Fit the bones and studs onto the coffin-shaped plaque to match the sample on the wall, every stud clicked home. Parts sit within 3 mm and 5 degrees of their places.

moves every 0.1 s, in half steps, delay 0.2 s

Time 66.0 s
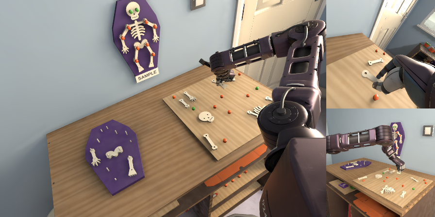C543 R548642434485598516575500566004t513525605i513547606m506537560r491534553l482533548e593573383

hold
hold
R500500500
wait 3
B501501500
B504505500
B509510500
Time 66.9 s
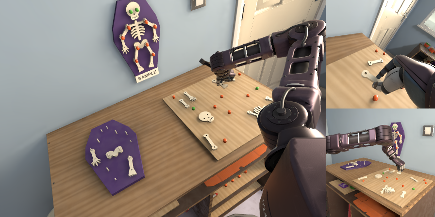C543 R548642434486598516575500566004t513525605i513547606m506537560r491534553l482533548e593573383

B515516500
B520521500
B525526499
B529530499
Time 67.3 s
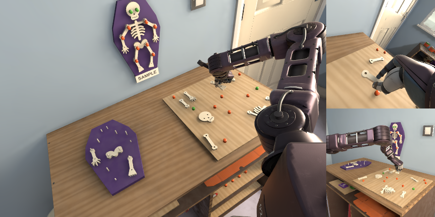C543 R545642431485598516575501566004t513525605i513547606m506537560r491534553l482533548e589573380

B533535499
B536539500
B540543499
R497498497 B543546499
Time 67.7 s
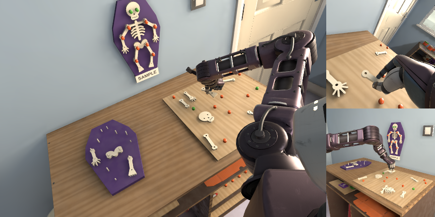C543 R532642420485598516575500566004t513525605i513547606m506537560r491534553l482533548e576573368

B546549499
B547550499
B550553499
B550553499
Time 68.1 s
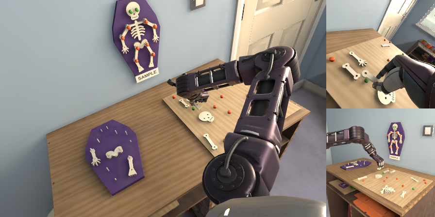C543 R509642400486598516575500566004t513525605i513547606m506537560r491534553l482533548e551573346

B551554499
B550554499
B550554499
B549552499
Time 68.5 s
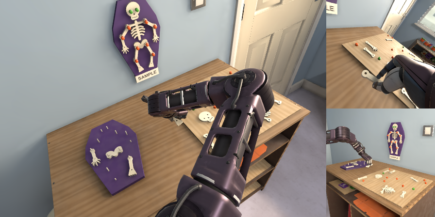C543 R489642382486598516576500565004t513525605i513547606m506537560r491534553l482533548e533573331

B547550499
B544547499
B542545499
B539541500
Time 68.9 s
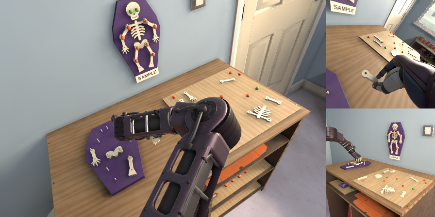C543 R466641363486598516576500565004t513525605i513547606m506537560r491534553l482533548e511573311

B535537500
B531533499
B527529499
B522524500
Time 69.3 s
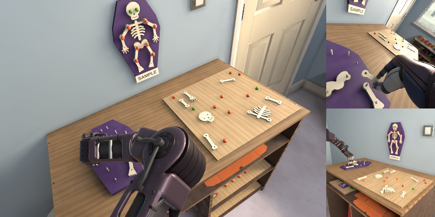C543 R448642347486598516576500565004t513525605i513547606m506537560r491534553l482533548e492573295

B517519500
B512513500
B508508500
hold
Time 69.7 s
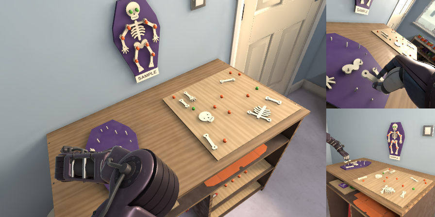C543 R437642337486598516576500565004t513525605i513547606m506537560r491534553l482533548e481573286

hold
hold
hold
hold
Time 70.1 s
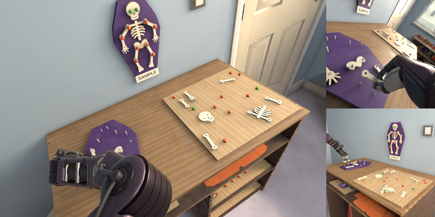C543 R435642336486598516576500565004t513525605i513547606m506537560r491534553l482533548e479573284

hold
hold
R496512493496498501500e494492502
R493524490491494505500e487486504
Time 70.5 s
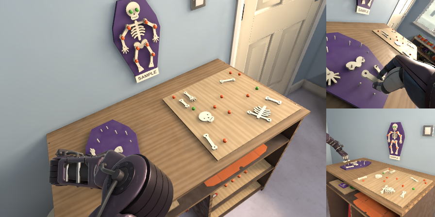C543 R435642336486598516576500565004t513525605i513547606m506537560r491534553l482533548e479573284

R490532488491494505500e480484508
R493530492492496502500e480486508
R496524495496498501500e483492507
R497516497
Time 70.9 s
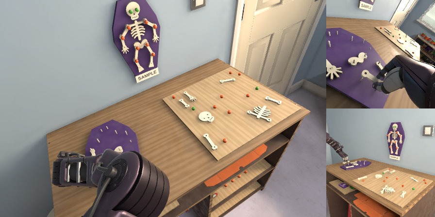C543 R434646334483598512574505567004t513525605i513547606m506537560r491534553l482533548e477571284

hold
hold
hold
R499506498501500502500
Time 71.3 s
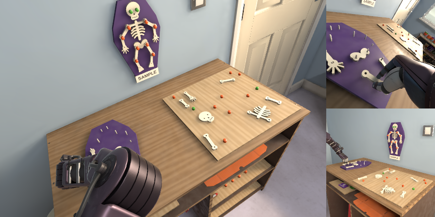C543 R434649334482598510574506567004t513525605i513547606m506537560r491534553l482533548e475570286

R499516498
R499522498501502502500
R499522498
R499516498
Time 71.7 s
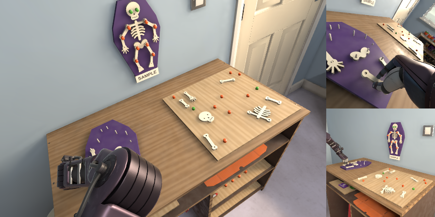C543 R434651334482598510574507567004t513525605i513547606m506537560r491534553l482533548e475570286

hold
hold
Rt499502499i500498499
Rt500501500i500499500
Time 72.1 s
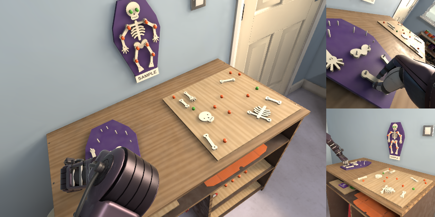C543 R434654334481598510574507567005t513525605i513547606m506537560r491534553l482533548e474571287

Rt500499500i500501500
Rt500497500i499504500
Rt500495500i499506500
Rt500485499i499521499m500500501r500500501l500500501
Rt500490500i499523499r500500502
Rt500495499i500523498m500500502l500500501
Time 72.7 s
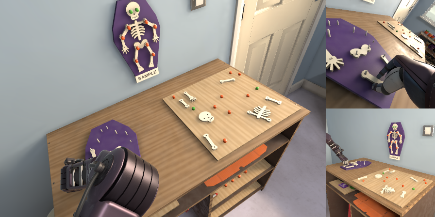C543 R434654334481598510574507567010t513521605i513549605m506537560r491534553l482533548e474571287

Rt500501500i500515498l500500501
Ri500509499r500500501
R497498499i500503500
R497484499i500500501
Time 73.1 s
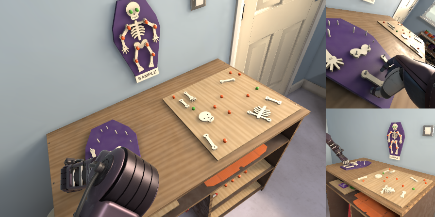C543 R434654334481598510574507567029t513513604i513573603m506537562r491534555l482533549e474571287

R497466499i500495502
R498446501500498500500i500492502
R495428506502492499500i500492501e508464485
R484408524506478498500e507454481
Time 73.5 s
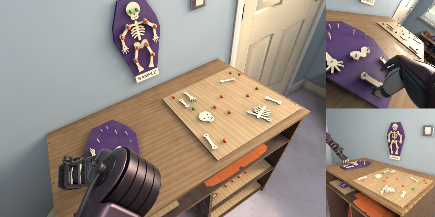C543 R434650334481598510574507567028t513514605i513572605m506537562r491534555l482533549e475570286

R473394542509462495500i500497500e509458481
R463392556514444491500
R460396559515434489500
R460414552517426488500
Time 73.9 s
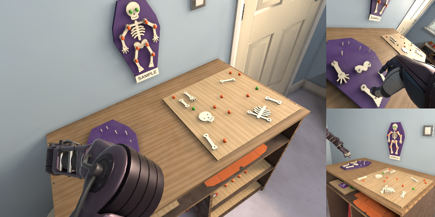C543 R431632340482598511561503579025t513514605i513565605m506537562r491534555l482533550e477563282

R465432542517424488500
R468452531518424490500
R470464524518424490500
R470480518517424488500
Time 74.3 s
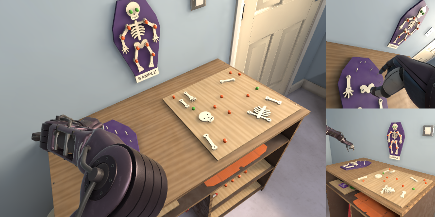C543 R423616350484598512516490598025t513514605i513565605m506537562r491534555l482533550e478559280

R473492513515424487500
R475504506515424487500
R477512501515424487500
R480520498515424487500
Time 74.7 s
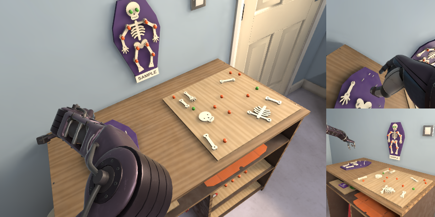C543 R418613353485598514465481592025t513514605i513565605m506537562r491534555l482533550e480559279

R481526493514424485500
R480534490514422485500
R479540486514422485500
R479544481514422485500
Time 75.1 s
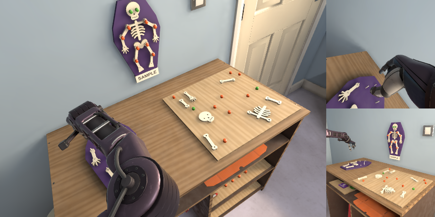C543 R415617353486598516423479561025t513514605i513565605m506537562r491534555l482533550e482571281

R481548479514422483500
R485552478514422483500
R485558478512424484500
R486560475512424484500
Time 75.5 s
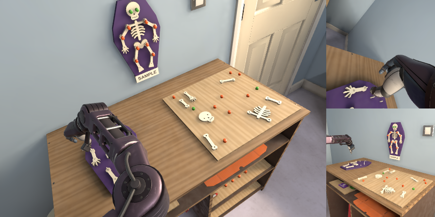C543 R411626350487598518402485512025t513514605i513565605m506537562r491534555l482533550e478585286

R488560474512428484500
R490550476510440486500
R492538482507456489500
R495520489505474494500
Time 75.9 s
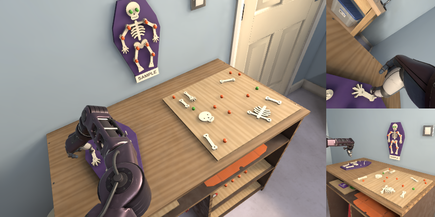C543 R409638346488597519407496462025t513514605i513565605m506537562r491534555l482533550e468590291

R498508494501488497500
hold
hold
hold
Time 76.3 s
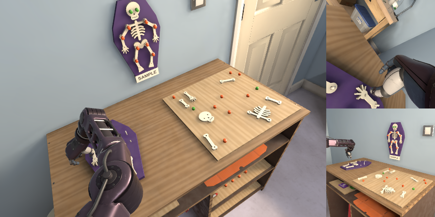C543 R408642344488597519415500448025t513514605i513565605m506537562r491534555l482533550e463591293

B499499500
B495495500
B490489500
B485483500
B479477500
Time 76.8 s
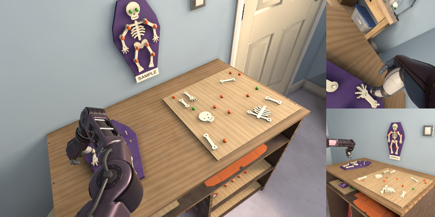C543 R409642345488597519415500448025t513514605i513565605m506537562r491534555l482533550e464591293

B474471500
B469466500
B466462500
B462458500
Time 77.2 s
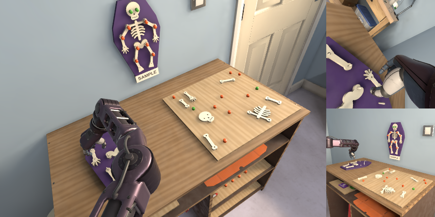C543 R420642355488597519415500448025t513514605i513565605m506537562r491534555l482533550e473591302

B459455500
B456451501
B454449501
R500500500 B452447500
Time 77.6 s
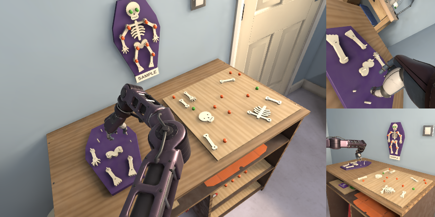C543 R438642371488597519415500448025t513514605i513565605m506537562r491534555l482533549e491591317

B451446500
B451446500
B451446500
B452448500
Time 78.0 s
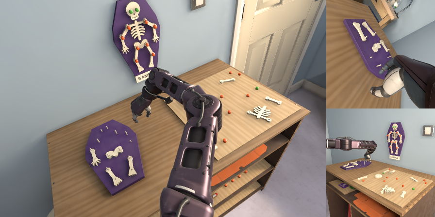C543 R461642391488597519415500448025t513514605i513565605m506537562r491534555l482533550e513591337

B454449500
B456451500
B458453500
B462458500
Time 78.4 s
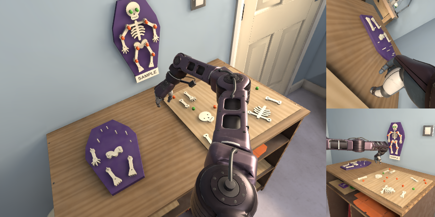C543 R486642413488597519415500448025t513514605i513565605m506537562r491534555l482533550e541591362

B465462500
B469466501
B474471501
B479476500
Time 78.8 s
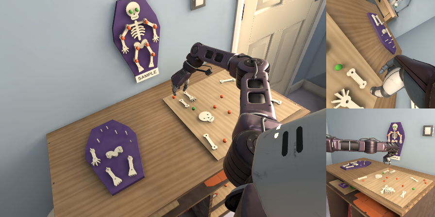C543 R502642427488597519415499448025t513514605i513565605m506537562r491534555l482533550e555591373

B483482500
B489488500
B494494500
hold
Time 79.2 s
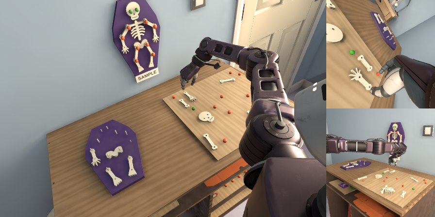C543 R511642435488597519415499447025t513514605i513565605m506537562r491534555l482533550e565591383

hold
hold
hold
R499502498t500501500i500499500
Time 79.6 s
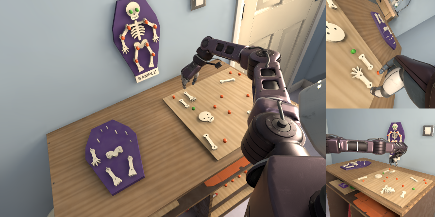C543 R512642435488597519415500447025t513514605i513565605m506537562r491534555l482533550e567591384

R498510494t500505500i500495500
R497522490
R496542489t500505500i500495500
R496556487t500505500i500495500
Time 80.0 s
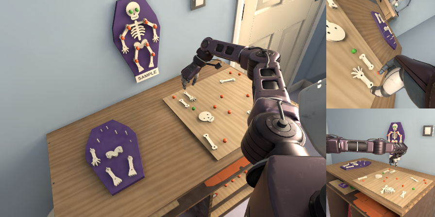C543 R512643435488597519415500447021t513516605i513562605m506537562r491534555l482533550e567591384

R496554489t500505500i500495500
R498542492t500505500i500495500
R499524496t500505500i500495500
R499510498t500505500i500495500
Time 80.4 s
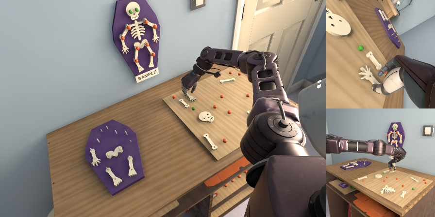C543 R511653433488597519415500447012t513522605i513556605m506537562r491534555l482533550e567593384

Rt499505500i500495500
R499500496499498498500t500506500i501495500
Rt500506500i501495500
Rt500503499
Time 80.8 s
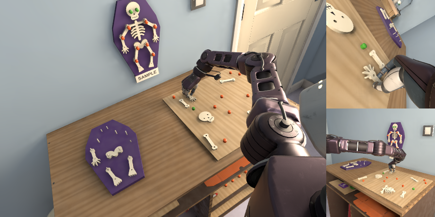C543 R511655433488597519415500447005t512527605i513550606m506537562r491534555l482533550e566594384

Rt501506498i501496498r500500499
Rm500499498r500500498l501500499
Rl501500498
Ri500496499m500500497r500500498
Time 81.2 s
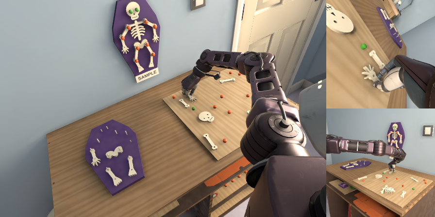C543 R511655433488597519415500447002t512528605i514549606m506537562r491534555l482533549e565594384

hold
hold
R499486498t501504499r500501499l500500499
R497468497t501503499
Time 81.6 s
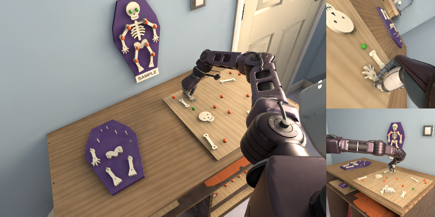C543 R511655433488598519415500447002t512529605i513549605m506537559r491534553l482533548e565594384

R493446492t500502499i500497499
R484432482500502500500l500500501
R454428460t500503499m500500501r500500501
R425436433500502500500
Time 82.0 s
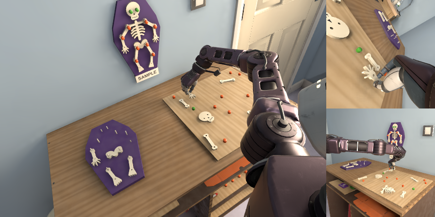C543 R510648433488597519415500447002t512528605i513549605m506537559r492534552l482533547e567593384

R402456413500502500500
R392478404498504501500
R390494402
R390498402498504501500
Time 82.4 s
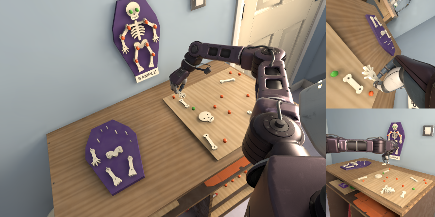C543 R496638420489597519414501448002t512528605i513549605m506537560r492534553l482533548e570589383

R387500401
R389500401499504503500
R389500401
R392500402498504501500
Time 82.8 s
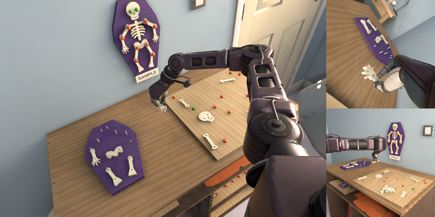C543 R471638399489598519413500451002t512528604i513549605m506537560r492534553l482533548e558587387

R392506402
R395516407500504500500
R418532427
R447542450501502502500
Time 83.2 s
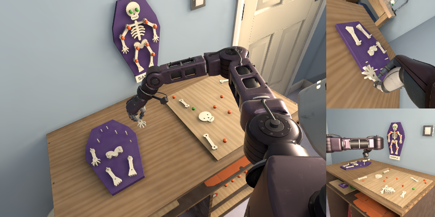C543 R450639381490598518412500453002t512528604i513549605m506537560r492534553l482533548e540588388

R476532476
R493516490
hold
hold
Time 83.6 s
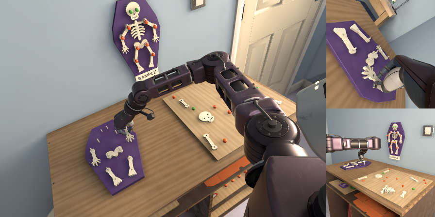C543 R443645374490598519412500453002t512528604i513549605m506537560r492534553l482533548e532590387

R502500499
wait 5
R501498497
hold
hold
R501502497496498499500
R499504498492496500500
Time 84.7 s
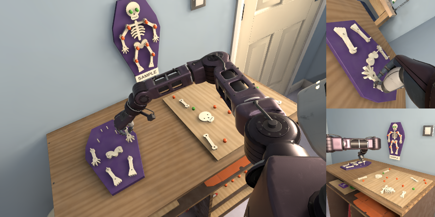C543 R443645374489598519412499453002t512528604i513549605m506537560r492534553l482533548e532590387

R499510498492494500500
R499514496494496500500
R499514498
R499510498
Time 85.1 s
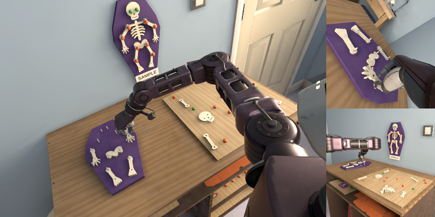C543 R443646374489598514413497451002t512528604i513549605m506537560r492534553l482533548e531590387

R501506497
hold
hold
hold
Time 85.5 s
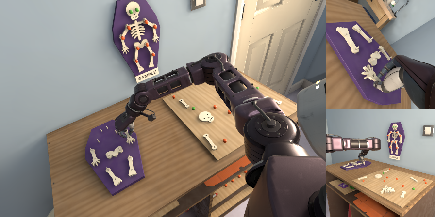C543 R443649374489599513413497451002t512528604i513549605m506537560r492534553l482533548e531591387

R499506498
R497516499497502499500
R499522498e492496500
R500522500e493500498
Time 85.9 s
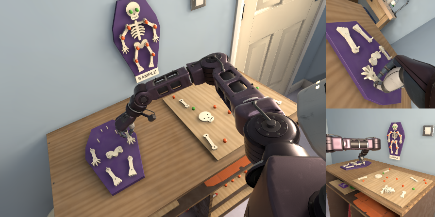C543 R443649374489599513413497451002t512528604i513549605m506537560r492534553l482533548e531591387

R499514498e496500499
hold
hold
hold
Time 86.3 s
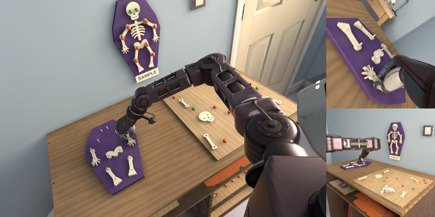C543 R442654374490599512413497452002t512528604i513549605m506537560r492534553l482533548e529591387

Rt500502500
Rt500501500i500499500
Rt500499500i500501500
Rt500497500i499503500
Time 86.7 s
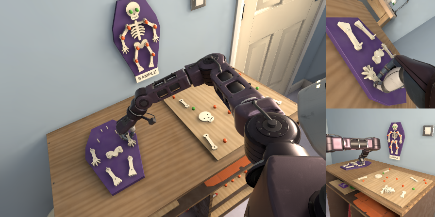C543 R442654374490599512413497452003t512528605i513549605m506537560r492534553l482533548e529591387

Rt500495500i499505500
Rt500484500i499517500m500500501r500500501l500500501
Rt500474500i499527500m500500502
Rt501471499i500529499r500500502
